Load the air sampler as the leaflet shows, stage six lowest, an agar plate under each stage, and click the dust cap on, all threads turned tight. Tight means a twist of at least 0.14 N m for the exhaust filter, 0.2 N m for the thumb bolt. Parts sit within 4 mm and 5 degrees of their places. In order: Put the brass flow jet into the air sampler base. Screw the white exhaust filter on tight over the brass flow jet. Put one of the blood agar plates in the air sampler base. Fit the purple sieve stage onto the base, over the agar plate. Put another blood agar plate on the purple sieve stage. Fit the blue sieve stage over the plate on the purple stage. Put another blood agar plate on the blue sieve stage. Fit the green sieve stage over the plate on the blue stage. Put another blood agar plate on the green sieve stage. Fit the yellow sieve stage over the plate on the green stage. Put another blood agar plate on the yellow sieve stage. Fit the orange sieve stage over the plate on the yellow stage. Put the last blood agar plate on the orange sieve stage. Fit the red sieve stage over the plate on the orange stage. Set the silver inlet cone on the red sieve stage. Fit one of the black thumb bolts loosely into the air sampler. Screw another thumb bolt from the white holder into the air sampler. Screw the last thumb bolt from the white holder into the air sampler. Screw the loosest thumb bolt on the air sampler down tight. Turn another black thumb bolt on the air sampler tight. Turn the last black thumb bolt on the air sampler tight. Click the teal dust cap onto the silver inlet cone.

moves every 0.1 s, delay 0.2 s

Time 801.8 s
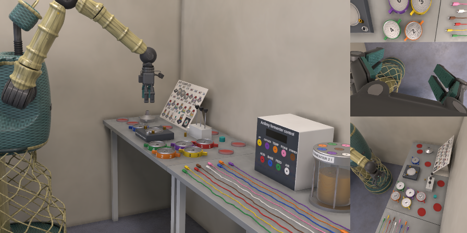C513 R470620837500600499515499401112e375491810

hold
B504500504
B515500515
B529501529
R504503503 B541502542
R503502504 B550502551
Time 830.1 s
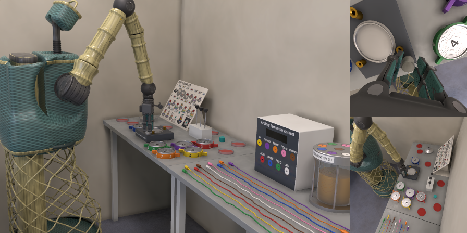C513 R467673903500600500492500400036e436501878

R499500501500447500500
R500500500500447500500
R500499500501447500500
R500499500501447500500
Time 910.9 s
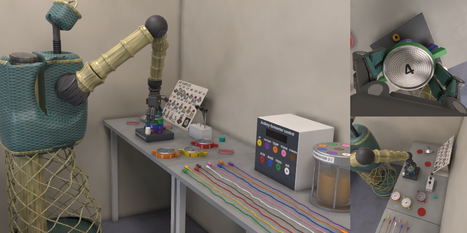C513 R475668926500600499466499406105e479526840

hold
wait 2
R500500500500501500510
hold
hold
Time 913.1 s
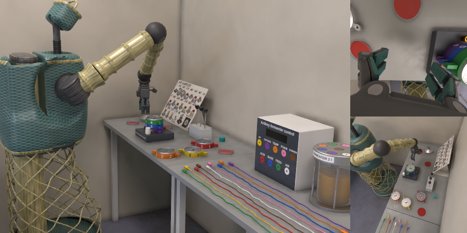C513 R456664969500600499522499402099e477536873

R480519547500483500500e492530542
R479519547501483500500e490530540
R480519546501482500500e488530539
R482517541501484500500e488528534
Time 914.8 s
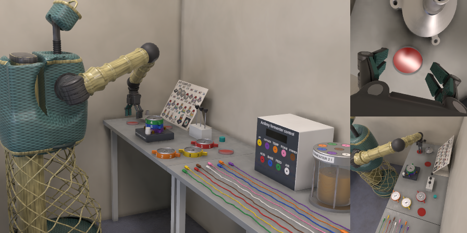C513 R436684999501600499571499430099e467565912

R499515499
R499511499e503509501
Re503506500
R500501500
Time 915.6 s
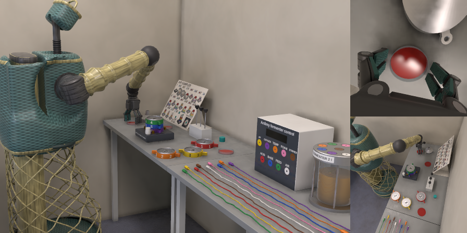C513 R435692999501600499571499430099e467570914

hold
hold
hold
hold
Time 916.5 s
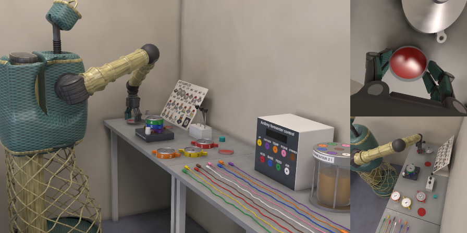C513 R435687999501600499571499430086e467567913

R523477460e520477460
R523478458e519477458
R523479458e518479457
R524479458e517481456
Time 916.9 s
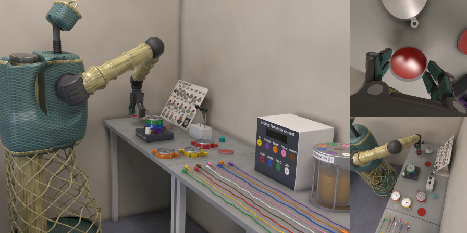C513 R444676995501600499571499430086e474556899

R524479458e515481454
R524479458e513483453
R524479458e512484452
R524479458e510485451
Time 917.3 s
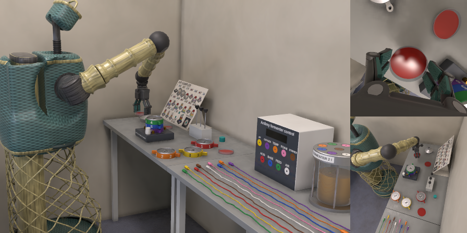C513 R454667977501600500571499430086e481547879

R524480458e509487451
R524484457e508490450
R525489456e508494450
R526494456e507498451
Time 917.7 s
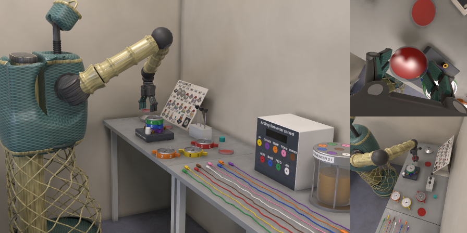C513 R465658958501600499571499430086e486541858

R525497457500500500500e506500453
R521498463e503500461
R516498472e501500471
R510499482e501502480
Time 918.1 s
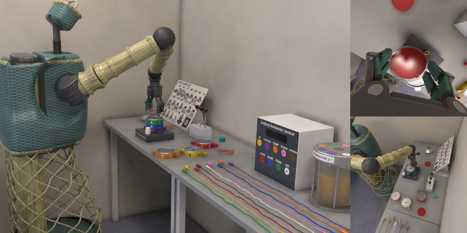C513 R476655939500600500571500430086e489540836

R507499489
R503499494
hold
hold
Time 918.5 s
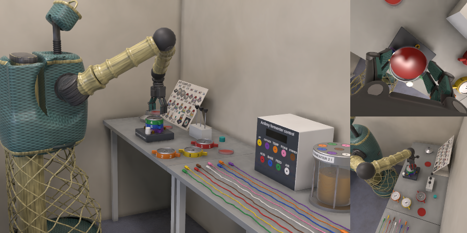C513 R480655931500600500571500430086e489540825

R500500501
hold
hold
hold
R494501495
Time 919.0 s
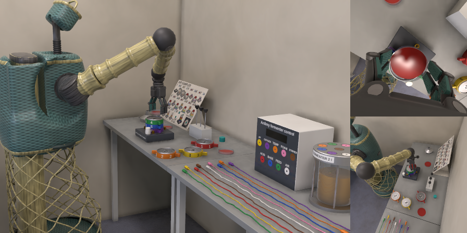C513 R480655931500600499571499430086e489540825

R489503490
R488506489
R491509491
R495511495e503505500
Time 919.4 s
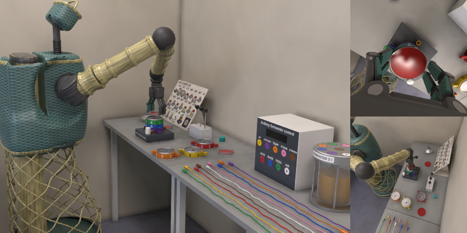C513 R477656928501600499571499430086e489539824

R498510498e504507503
R499509500e503505504
R500507501e502504504
R500504500
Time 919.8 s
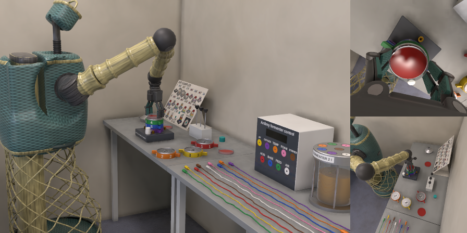C513 R476660926501600499571499430086e490540824

R500501500
R499500500499500500497
hold
hold
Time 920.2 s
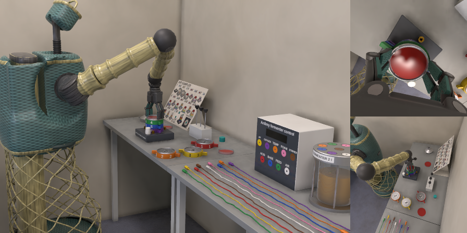C513 R475662926501600499571499430086e490541825

hold
hold
hold
R500500500500500500510
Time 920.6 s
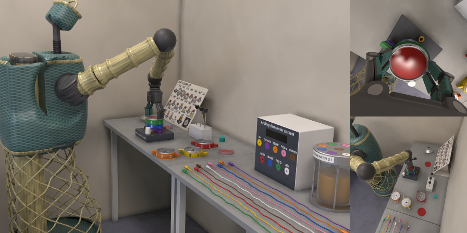C513 R475662926500600498571499430086e490541825

hold
hold
hold
R500495500
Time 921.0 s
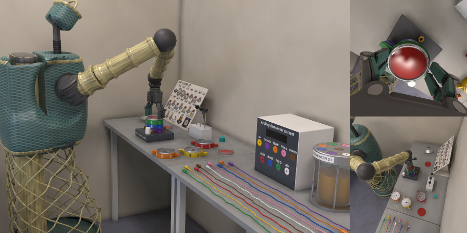C513 R475662926500600498571499430096e490541825

R500487500
R505483493500501500516
R514484480500503500500e497498469
R522492467500504500500e499505458
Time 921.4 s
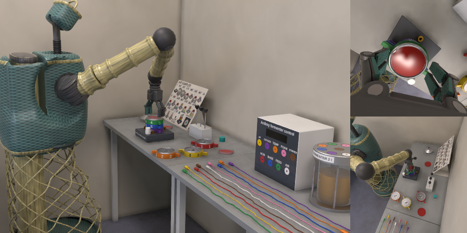C513 R476658926500600498571499430096e489540824

R527502460500505500500e499508454
R530508458500505500500e498511455
R529510458500505500500e497512456
R529511458500505500500e496514458
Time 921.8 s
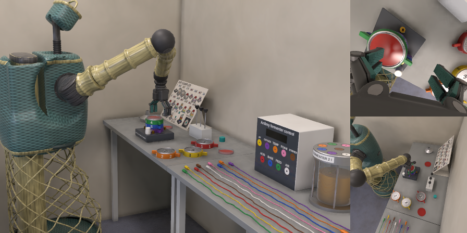C513 R486656911500600499567499425112e488541808

R529512458500505499500e495515460
R529514459499505499500e495516462
R529515459499505500500e495517464
R529516460499506500500e494518465
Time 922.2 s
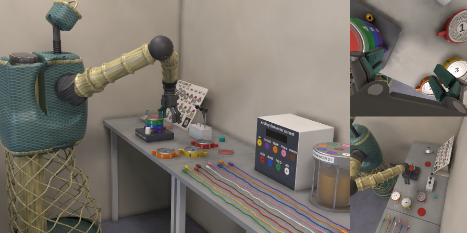C513 R499662892500600500561500421112e487548788

R529517460500505499500e492517466
R528517459500505499500e491518468
R528515459499505499500e491518470
R528515460499505500500e491518471
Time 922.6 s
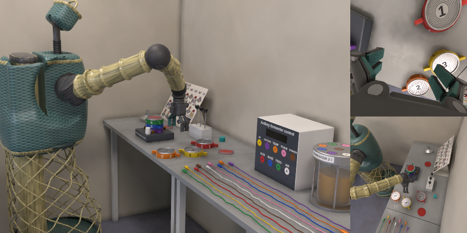C513 R512669874500600500554500416112e484556772

R529516461500505500500e491517474
R526515464500505499500e492515479
R521511471499504499500e493512482
R514507479499503499500
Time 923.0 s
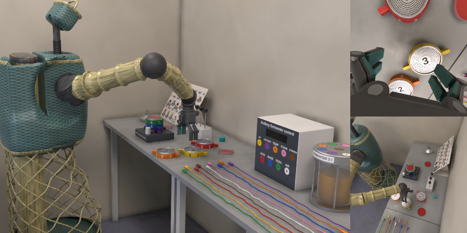C513 R524676856499600500548500412112e480564759

R509505487
R505502493
hold
R500500500
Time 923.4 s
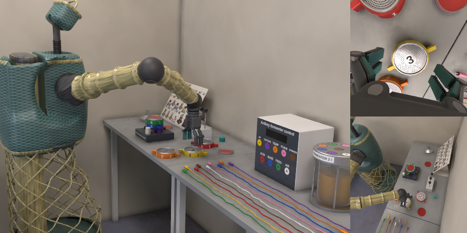C513 R530680847500600499545499410112e477569753

R500500501
hold
hold
hold
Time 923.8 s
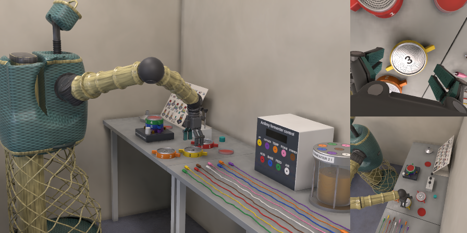C513 R530680847500600499545499410112e477569753

hold
hold
R499499501
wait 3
R500507500
R500516500
R499519500
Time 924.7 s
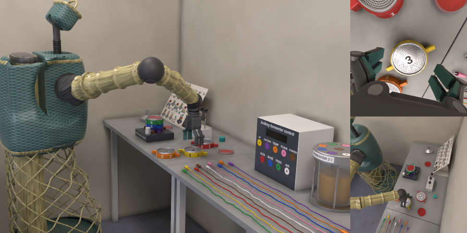C513 R530680847500600499545499410112e477569753

R499518500e505507504
R499515500e504508502
R500513501
R500511501
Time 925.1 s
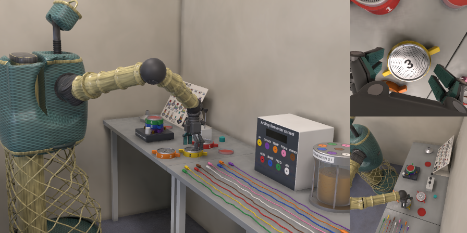C513 R530687847500600499545499410112e479570755

R499509501
R499505500
hold
hold
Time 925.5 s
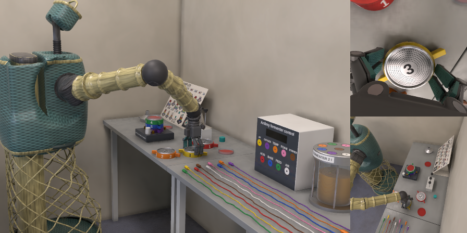C513 R530693847500600499545499411112e481572757

hold
R499499501500501500486
hold
hold
hold
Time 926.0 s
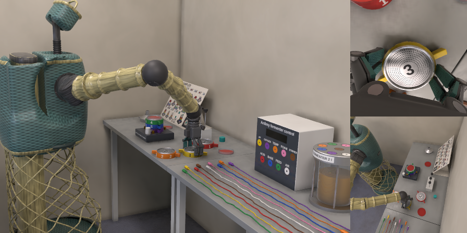C513 R530693847500600499544499410112e481572757

hold
R500500500
R500500500500500500490
hold
hold
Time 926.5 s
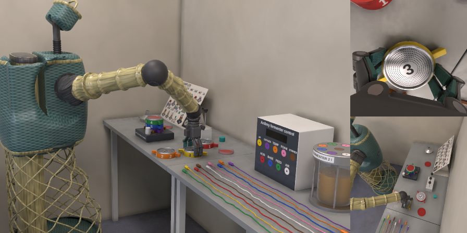C513 R530693847500600499544499410106e481572757

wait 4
R500492500
R498482502
R492473512500503500500e496491498
R485468523500507500500
R480470533500509500500
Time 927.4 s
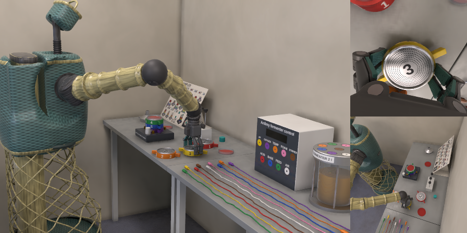C513 R530690847500600499544499410105e480571756

R476474538500510501500e507478524
R474476540500512501500e508479528
R474476540500512501500e507479528
R475476540500511500500e506478529
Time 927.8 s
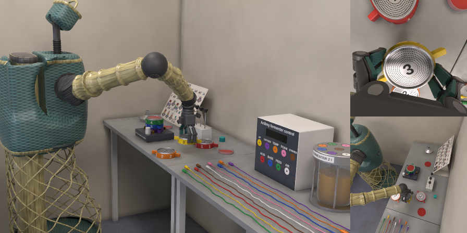C513 R522677860500600499532499405105e481563762

R475476540500511500500e505478530
R474476540500512501500e504477531
R474476539501512501500e502477533
R475476540501512500500e501477534
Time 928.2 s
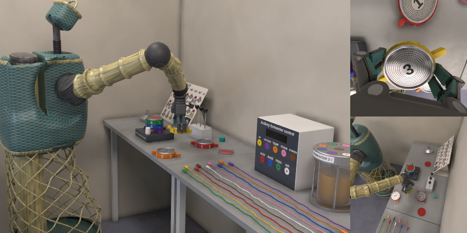C513 R511667878501600499514498401105e484553775

R475478541500512500500e501479536
R474484542500512501500e502481541
R473490543500512501500e501481544
R473494543501512500500e501483546
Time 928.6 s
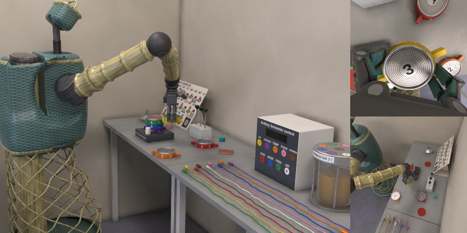C513 R500657896501600499495499400105e485542791

R473496542501512500500e500486545
R477498536500511501500e499489539
R483499528500508500500e498493531
R489499519501505500500e498495520
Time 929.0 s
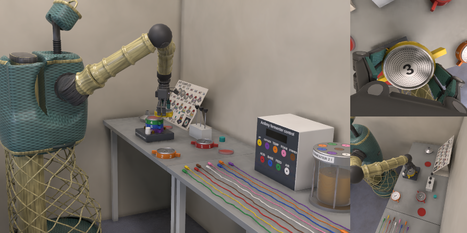C513 R488654914500600499476499403105e485534811

R493498511501503500500e499497511
R496498505e500499504
Re500500501
R500500500
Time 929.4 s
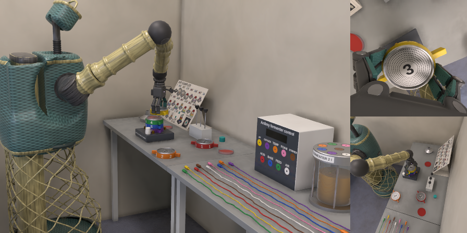C513 R482653924500600499467499405105e484532822

hold
hold
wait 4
R492500503500501500500
R485502505
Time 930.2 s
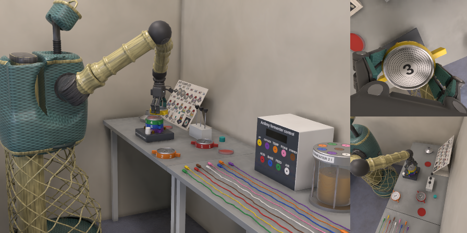C513 R482654924500600499467499405105e484532822

R484506506
R487509505
R493510502
R498510501
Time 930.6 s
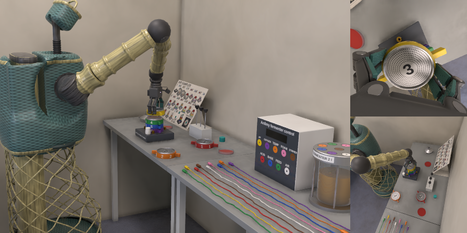C513 R476656926500600499467499406105e483530826

R500509500e504506503
R500508500e504506502
R499508500e503504503
R499507500e502503504
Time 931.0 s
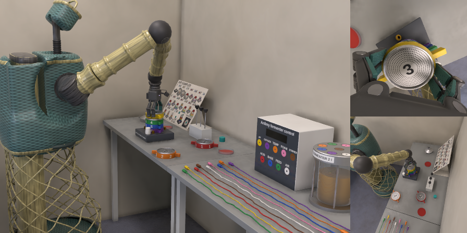C513 R476660926500600499467499406105e484532829

hold
hold
hold
R500500500500501500510
hold
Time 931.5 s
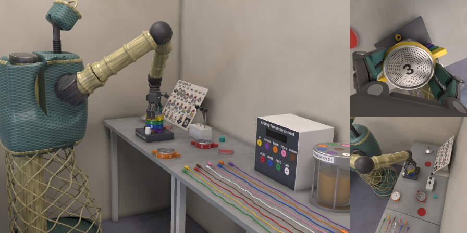C513 R475663926500600499467499406105e485533830

hold
hold
R500495500
R500487500
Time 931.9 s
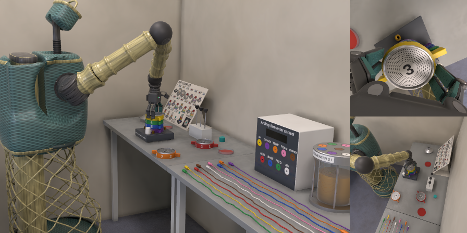C513 R475663926500600499466499406112e485533830

R503478498500499500487
R510471493500498500500e495494477
R521478486500497500500e500502470
R534494478500495500500e505511468
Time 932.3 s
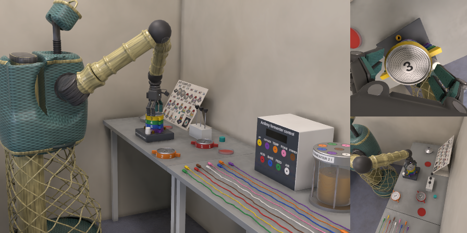C513 R476657926500600499466499406112e483530827

R541507473500494500500e508517468
R543510472500494500500e508518469
R542511472500495500500e507518471
R542512473499495499500e506518474
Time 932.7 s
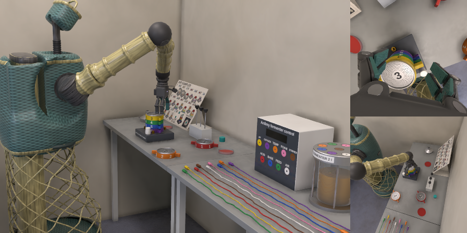C513 R489653917500600499473499404099e485534813

R542513473499494499500e506519476
R542514473500494499500e505519476
R542513473500495499500e504518478
R541514472500495499500e504518481
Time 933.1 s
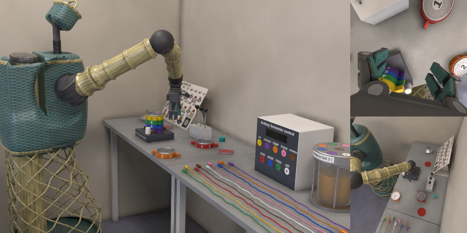C513 R508658905500600499481499402099e488543801

R541514473500494500500e504518482
R541513473500494500500e504518484
R541514473499495499500e504519486
R542514473499495499500
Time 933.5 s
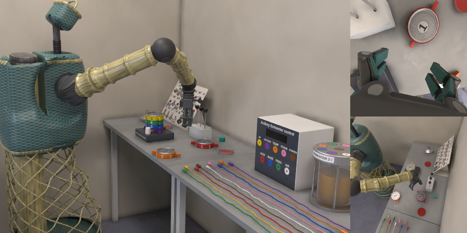C513 R526664892499600500490499400099e490551791

R542513473500494499500
R541513473500494499500e504518491
R541513473500495499500
R542514473500495499500
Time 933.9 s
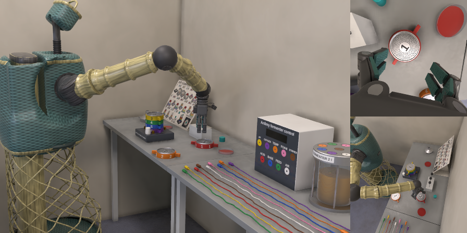C513 R545671880499600499499499400099e491559786

R541514474500494499500e505517498
R540513474500494499500e506518499
R536511476500495499500e505516500
R530509481500497499500e504513501
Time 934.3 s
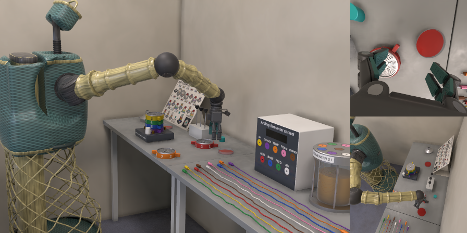C513 R563677868499600499508499400099e494567784

R521506487500498499500e504510502
R513503492499498499500e502505502
R507502496
hold
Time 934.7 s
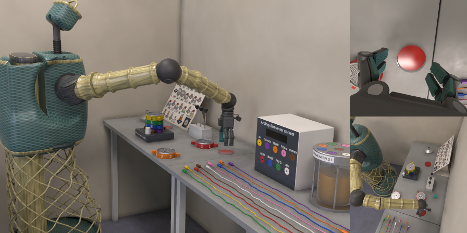C513 R577681859499600500513500401099e496574784

hold
hold
hold
hold
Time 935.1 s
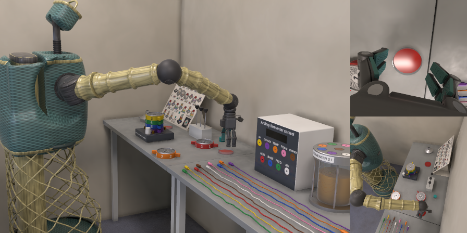C513 R578682857500600499515499401099e496574785

R495506500
R491513499
R492517499
R496517500
R498515500
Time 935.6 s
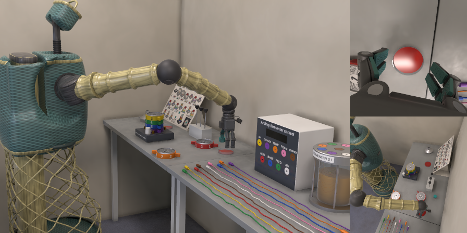C513 R576685857500600499515499401099e496575784

R500510500
R500505500
hold
hold
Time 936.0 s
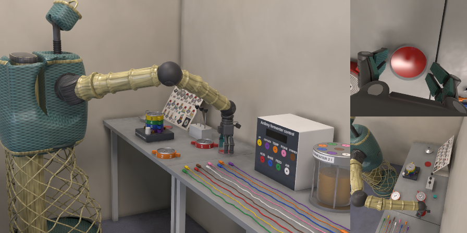C513 R576692857500600499515499401099e497577785

R499499501
hold
hold
R500499500500500500485
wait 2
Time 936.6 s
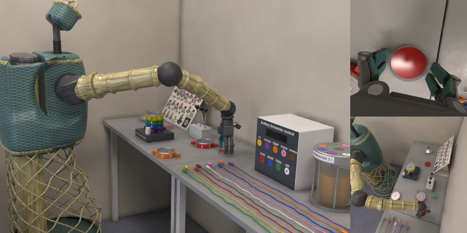C513 R576692857500600499515499401099e497577785

hold
hold
hold
R499491501e498500495
R497481502e496494493
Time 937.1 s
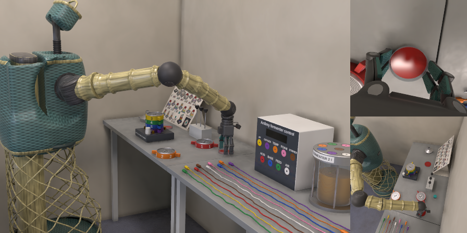C513 R576692857500600499515499401086e497577785

R487474509
R475472518
R466475526
R461479530e494483499
